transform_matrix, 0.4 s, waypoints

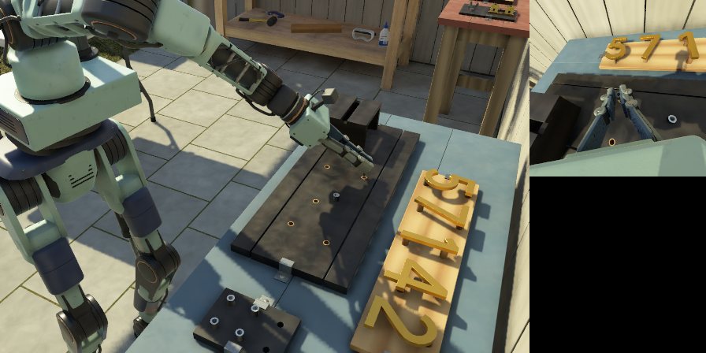R 577 365 50, 66 44 -61, 55 -83 0, 12. Base. Camera 940 -419 633, -51 62 -60, 78 63 0
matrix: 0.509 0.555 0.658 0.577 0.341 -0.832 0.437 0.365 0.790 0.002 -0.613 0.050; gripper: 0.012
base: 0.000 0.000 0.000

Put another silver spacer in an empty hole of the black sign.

matrix: 0.509 0.555 0.658 0.577 0.342 -0.832 0.438 0.365 0.790 0.002 -0.613 0.042; gripper: 0.000
